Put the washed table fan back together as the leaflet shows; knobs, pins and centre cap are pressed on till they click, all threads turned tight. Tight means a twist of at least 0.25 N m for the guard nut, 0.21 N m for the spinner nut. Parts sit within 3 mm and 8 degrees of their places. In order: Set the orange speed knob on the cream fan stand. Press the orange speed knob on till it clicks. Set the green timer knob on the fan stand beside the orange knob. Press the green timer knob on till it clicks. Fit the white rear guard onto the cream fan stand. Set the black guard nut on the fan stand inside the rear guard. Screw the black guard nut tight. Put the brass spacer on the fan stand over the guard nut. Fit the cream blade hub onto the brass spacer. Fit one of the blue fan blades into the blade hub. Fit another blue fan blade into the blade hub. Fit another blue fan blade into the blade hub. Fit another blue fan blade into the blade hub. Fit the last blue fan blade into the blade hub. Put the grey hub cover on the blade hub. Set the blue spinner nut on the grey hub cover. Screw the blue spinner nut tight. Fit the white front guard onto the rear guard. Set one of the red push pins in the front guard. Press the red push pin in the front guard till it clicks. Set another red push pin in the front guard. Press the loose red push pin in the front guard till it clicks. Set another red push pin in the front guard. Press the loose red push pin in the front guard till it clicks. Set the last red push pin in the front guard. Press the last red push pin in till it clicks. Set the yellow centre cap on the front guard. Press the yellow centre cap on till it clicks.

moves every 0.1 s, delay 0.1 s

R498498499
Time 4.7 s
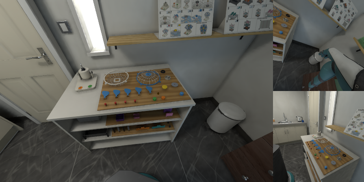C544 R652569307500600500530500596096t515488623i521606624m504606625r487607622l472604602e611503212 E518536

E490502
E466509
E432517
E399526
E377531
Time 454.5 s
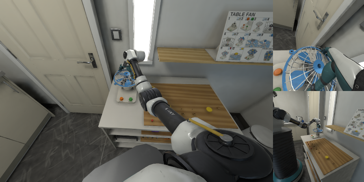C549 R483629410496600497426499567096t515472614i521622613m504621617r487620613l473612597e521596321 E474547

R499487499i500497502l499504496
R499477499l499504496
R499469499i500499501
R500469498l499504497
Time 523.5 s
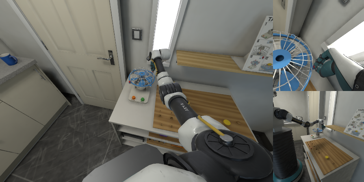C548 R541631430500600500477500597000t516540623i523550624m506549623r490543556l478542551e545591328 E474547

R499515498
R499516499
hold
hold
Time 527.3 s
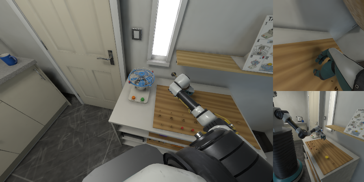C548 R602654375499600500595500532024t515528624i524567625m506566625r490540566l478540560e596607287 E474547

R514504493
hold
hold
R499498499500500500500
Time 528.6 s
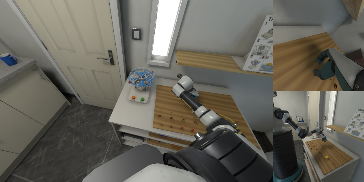C548 R607656373500600500598500521024t515528624i524567625m506566625r490540566l478540560e597607287 E474547

hold
B501506495
B504517486
B508529474
B512541464
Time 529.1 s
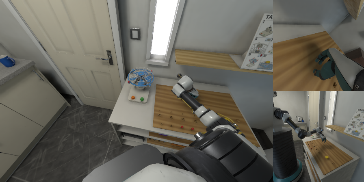C549 R605657372499600500598501521024t515528624i524567625m506566625r490540566l478540560e594607286 E474547

B514550456
B517558450
B519562445
B520566442
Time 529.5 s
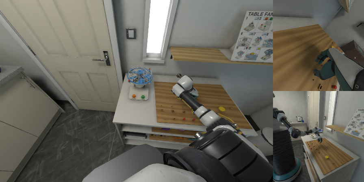C548 R606656373500600500598500521024t515528624i524567625m506566625r490540566l478540560e596607287 E474547

B519565441
B519564443
B518559447
B515552454
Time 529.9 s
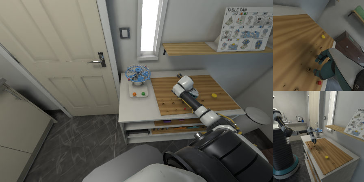C548 R607656373500600500598500521024t515528624i524567625m506566625r490540566l478540560e597607288 E474547

B512543462
B509533471
B506521481
B503509491
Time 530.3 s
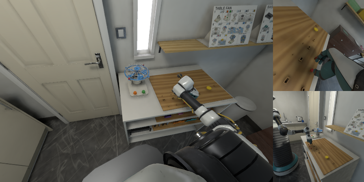C548 R609656374500600500598500521024t515528624i524567625m506566625r490540566l478540560e598607288 E474547

hold
hold
hold
hold
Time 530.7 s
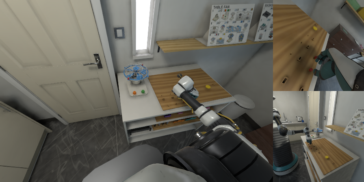C549 R607657373499600500598500521024t515528624i524567625m506566625r490540566l478540560e596607287 E474547

hold
hold
hold
hold
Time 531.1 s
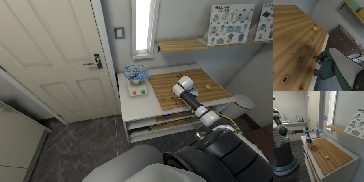C548 R607656373500600500598500521024t515528624i524567625m506566625r490540566l478540560e597607287 E474547

hold
hold
hold
R498505498
R497512498
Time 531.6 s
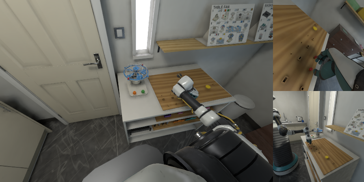C548 R607656373500600500598500521024t515528624i524567625m506566625r490540566l478540560e597607287 E474547

R497517498
R497515499
R498510498
hold
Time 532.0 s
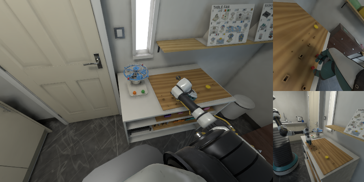C548 R606663373500600500598500521024t515528624i524567625m506566625r490540566l478540560e593611286 E474547

hold
hold
R499504500
R499510500
